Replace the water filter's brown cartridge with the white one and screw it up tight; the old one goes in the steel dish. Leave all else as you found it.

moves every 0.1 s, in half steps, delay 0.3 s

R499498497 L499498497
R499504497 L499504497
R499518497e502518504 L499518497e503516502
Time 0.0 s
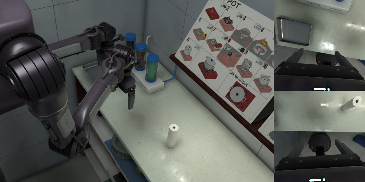C542 R497715475500600500560500420110e460681394 L478732540500600500560500420110e405678485

R499536497e502536504 L499534497e503534502
R498544499e501542503 L497544498e503542502
R498544499e501540503 L498544499e505538503
R498540499e501538503 L499538497e505538503
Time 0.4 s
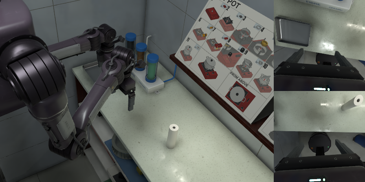C542 R497719474500600500560500420110e460685394 L478737540500600500561500420110e405682485

R499526497e503538507 L499524497e505536503
R499508497
L498500499
hold
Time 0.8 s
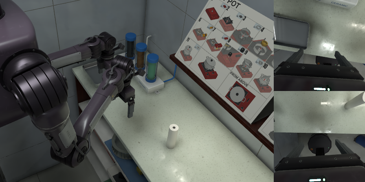C542 R497728475500600500560500420110e459692394 L478745540500600500560500420110e406689485

hold
hold
B500500499
B500502492
B499506481
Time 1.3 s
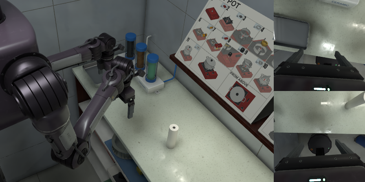C542 R497728475500600500560500420110e460694395 L478746540500600500560500420110e406691485

L499498497 B498510468
B498513456
B498516446
B497519438
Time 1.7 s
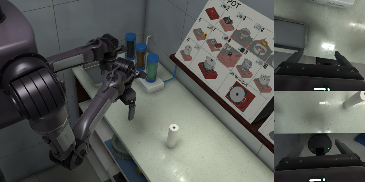C542 R499728472500600500557500418110e458694394 L482746538500600500557500418110e407691486

R498500499 B497520432
B498521428
B498522426
B497522427
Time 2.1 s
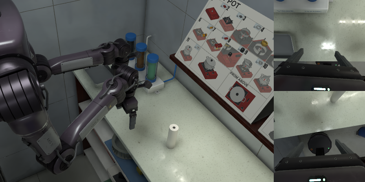C542 R502728460500600500542500409110e449694391 L497746528500600500542500409110e413691489

B497520431
B498519436
B498517443
B498514453
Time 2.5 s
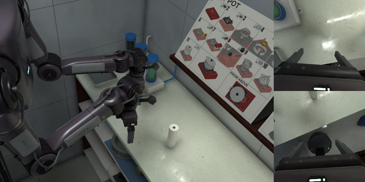C542 R503728442500600500518500402110e434694388 L516746510500600500518500402110e427691493

B498510464
B499507476
B500503489
hold
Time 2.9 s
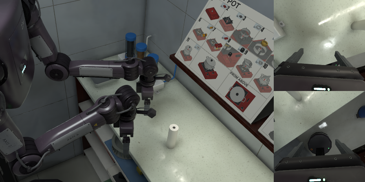C542 R502728432500600500503500400110e425694389 L525746496500600500503500400110e434691494

hold
hold
hold
L498488525500524493500
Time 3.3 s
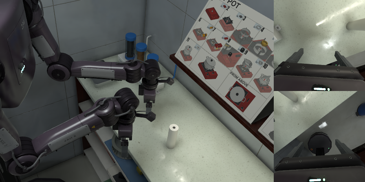C542 R502728431500600500501500400110e424694389 L526746495500600500501500400110e435691493

L500478553500550486495
L500470575502568482500
L499464588505578482491
L500460594508582481500
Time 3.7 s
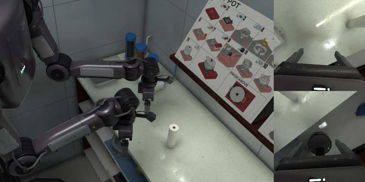C542 R502728430500600500501500400110e424694389 L526743500505600500482500402110e432692494

L499460595511582483497
L499460595513580487500
L499458595516578491496
L497456594516574494500
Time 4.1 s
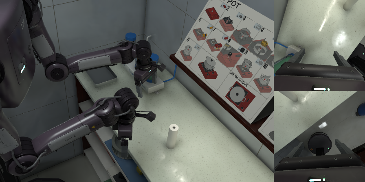C542 R502728431500600500501500400110e424694389 L526735521518598498429511431098e431693495

L494454595516572498497
L491454593516568501500
L488454590514564504496
L484462593513560509500
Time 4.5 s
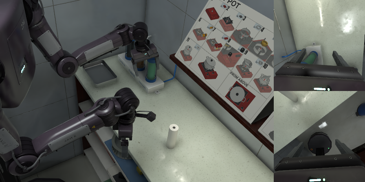C542 R502728431500600500501500400110e424694389 L526726543521598497404520483091e441688499

L482472599511556512497
L481480600509550516500
L481482596508542517500
L483486575506530516500
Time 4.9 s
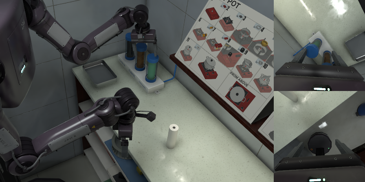C542 R502728431500600500501500400110e424694389 L523719562515599498405515526084e449682508

L485490550504516512500
L490492522503506507500
L495494504502502501497
L498496496500500500497
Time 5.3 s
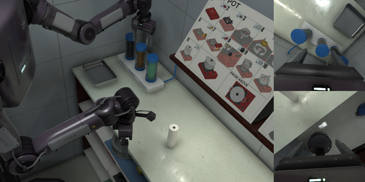C542 R502728431500600500501500400110e424694389 L520716581502600499415502552084e453671527

L498498496500500500497
L497498498500500500497
hold
hold
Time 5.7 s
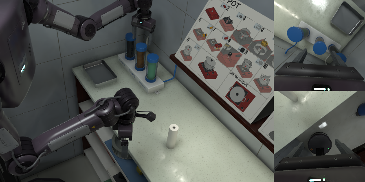C542 R502728430500600500501500400110e424694389 L519716583500600500416500554081e453668531

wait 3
L496496495
L494494494
L494494494
hold
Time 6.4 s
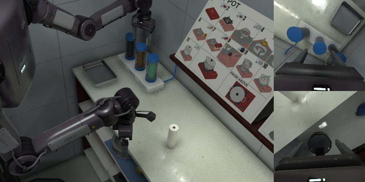C542 R502728431500600500501500400110e424694389 L519716583500600500416500554081e453668531

hold
hold
L497516498501500498497
L498538499501500498493
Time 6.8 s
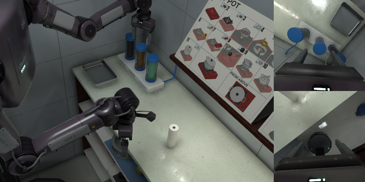C542 R502728431500600500501500400110e424694389 L519715583500600500416500554081e453669530

L497554501
L497558501500500500491
L496552499
L497534498
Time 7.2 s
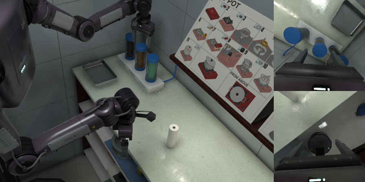C542 R502728430500600500501500400110e424694389 L519722583500600500416500554081e452669531

L498518496
L496508495501500498460
L495502497501500498460
L498498496500500500460
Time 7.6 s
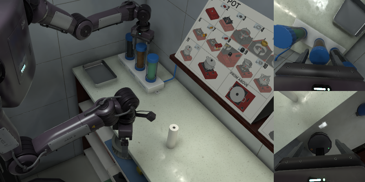C542 R502728431500600500501500400110e424694389 L519732583500600500416500554072e449669535

L498498496500500500490
L498498496500500500490
L498498496500500500490
hold
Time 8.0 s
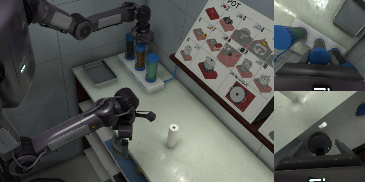C542 R502728431500600500501500400110e424694389 L519733583500600500416500554057e448669535

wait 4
L498498496500454500500
L498498496500406500500
L498498496500390500500
L498498496500390500500
L498498496500390500500
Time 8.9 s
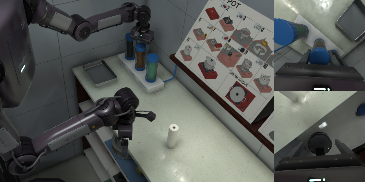C542 R502728431500600500501500400110e424694389 L519733583500600500403500523056e448671532

L498498496498390499500
L498498496498390499500
L498498496501390498500
L498498496501390498500
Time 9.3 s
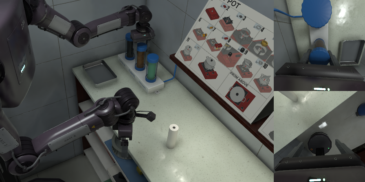C542 R502728431500600500501500400110e424694389 L519733583500600500418500442057e447675528

L498498496501390498500
L499498497501390498500
L499498497501392498500
L499498497501392498500e522486496
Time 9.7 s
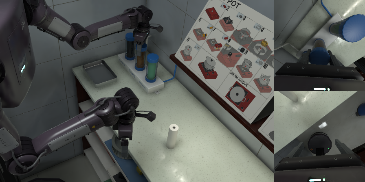C542 R502728431500600500501500400110e424694389 L519733583500600500478500402056e448676526

L499498497501390498500
L499498497501390498500
L498498499501390498500
L498498499501390498500
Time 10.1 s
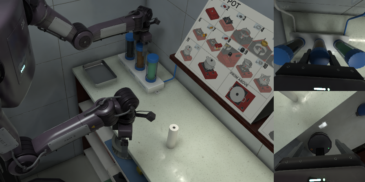C542 R502728431500600500501500400110e424694389 L519733583500600500566500425056e452674525

L498498499501390498500
L498498499501390498500
L498498499501392498500
L498498499501392498500
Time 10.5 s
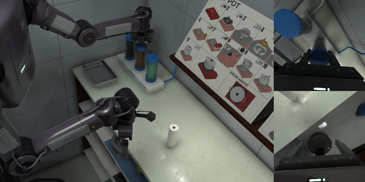C542 R502728430500600500501500400110e424694389 L519732583500600500600500499056e457669524

L497498498501394498511
L498498496501418498500
L498498496501446498500
L498498496501472498500
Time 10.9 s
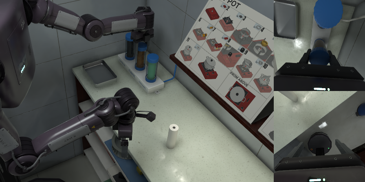C542 R502728430500600500501500400110e424694389 L519732583500600500569500573056e463662524

L498496499499498497500
L497496498500546500500
L495496497500588500500
L497496498500604500500
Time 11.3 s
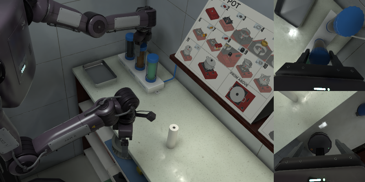C542 R502728431500600500501500400110e424694389 L519732583500600500549500587067e465660524

L496496499501606498500
L497496498501606498500
L496498495500606500500
L497498498500606500500
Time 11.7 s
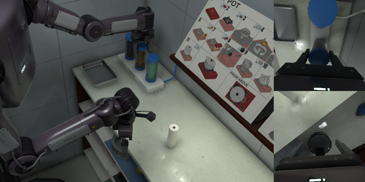C542 R502728431500600500501500400110e424694389 L519732583500600500592500540068e462664524

L497496498500606500500
L497496498500606500500
L497498498500606500500
L497498498501606498500
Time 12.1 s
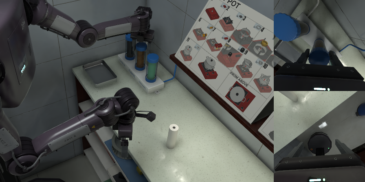C542 R502728431500600500501500400110e424694389 L519732583500600500591500459068e455671524

L498498499501606498500
L497498498500606500500
L497496498500606500500
L497498498500606500500
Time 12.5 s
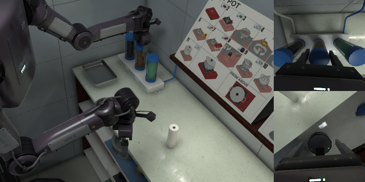C542 R502728431500600500501500400110e424694389 L519732583500600500522500402068e449676525

L499498497500606500500
L499496497500606500500
L498496496500606500500
L497496498500606500500
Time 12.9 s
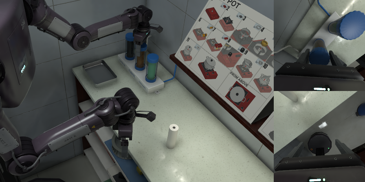C542 R502728431500600500501500400110e424694389 L519732583500600500443500418068e448676526

L497498498500606500500
L498498496498606499500
L497496498498602499460
L497496498500580500460e504484515
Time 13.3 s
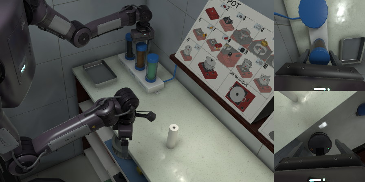C542 R502728431500600500501500400110e424694389 L519732583500600501403500477068e447674529

L498498496500552500460
L499498494500526500500
L497496498501508498460
L497496498501500498490
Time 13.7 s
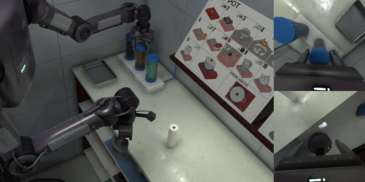C542 R502728431500600500501500400110e424694389 L519732583500600500410500543067e448671533

L498496496500498500490
L498496496498500499490
hold
hold
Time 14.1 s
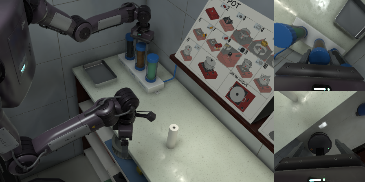C542 R502728431500600500501500400110e424694389 L519732583500600500413500549057e448671533

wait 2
L498496496501452498500
L498496496501406498500
L498496496499392497500
L498496496499392497500
L498496496499392497500
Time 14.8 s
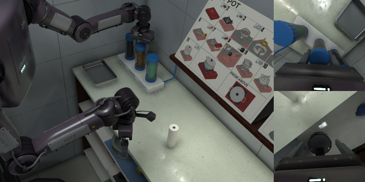C542 R502728431500600500501500400110e424694389 L519732583500600500403500526057e448673531

L498494496501390498500
L498494496501390498500
L498494496501392498500
L498494496501392498500
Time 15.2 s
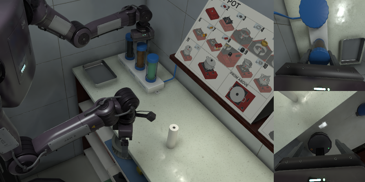C542 R502728431500600500501500400110e424694389 L519732583500600500410500456057e447675528

L499494497501392498500
L499494497501392498500
L498494496501390498500
L497494498501390498500
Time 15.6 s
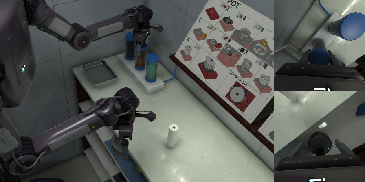C542 R502728431500600500501500400110e424694389 L519732583500600500483500401057e448676525

L497494498500392500500
L498494496500392500500
L498494496500392500500e535470502
L498494496500392500500
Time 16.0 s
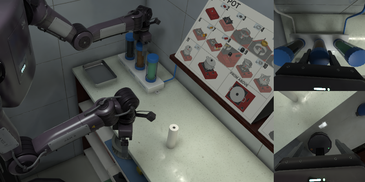C542 R502728431500600500501500400110e424694389 L519732583500600500554500416057e450675524

L497494498500392500500
L497494498500392500500
L497494498500390500500
L498494496500392500500
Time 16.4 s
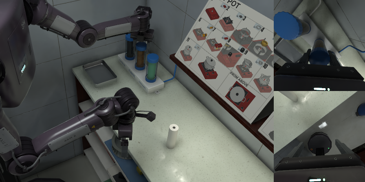C542 R502728431500600500501500400110e424694389 L519732583500600500600500494057e457669524

L498494496500392500500
L498494496498392499500
L498494496499398497511
L498494496500420500500
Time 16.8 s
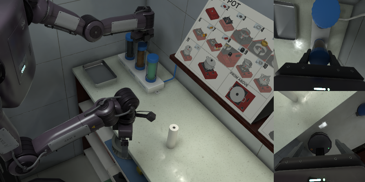C542 R502728430500600500501500400110e424694389 L519732583500600501578500563057e462663524

L497494498500446500500
L497496498501474498500
L495498497500500500500
L495496497500546500500
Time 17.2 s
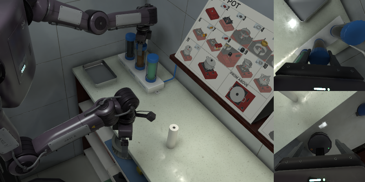C542 R502728431500600500501500400110e424694389 L519731583500600500510500600068e467656525

L497496498500588500500
L497498498500606500500
L495498497500608500500e479532498
L495496497500608500500
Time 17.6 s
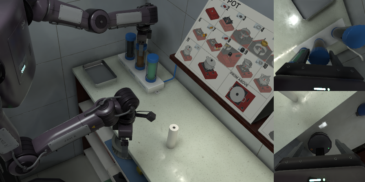C542 R502728431500600500501500400110e424694389 L519731583500600500527500596068e466658525

L495496497500608500500
L497496498501608498500
L497498498500608500500
L497498498500608500500
